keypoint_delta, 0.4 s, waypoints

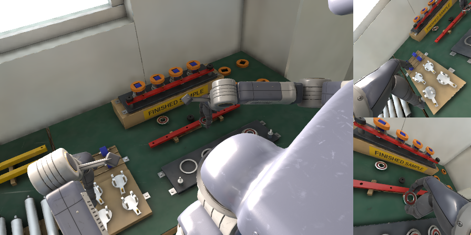R 49 693 731, -9 100 0, -10 -1 100, 39, tips 15 21 124, 24 76 125, 5 75 125, -10 42 57, -22 41 51. L -272 609 425, 0 100 0, 25 0 -97, 96, tips 15 12 123, 23 -106 124, 6 -106 125, -10 -40 66, -21 -39 60. Base. Camera 760, -6 68 73, 100 8 0

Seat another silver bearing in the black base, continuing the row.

R504500400517499509490500471t501519496i499489498m500491498r500501499l500500500 L500500500500500500500500500t500500500i499500500m500500500r500500500l500500500 B500500500
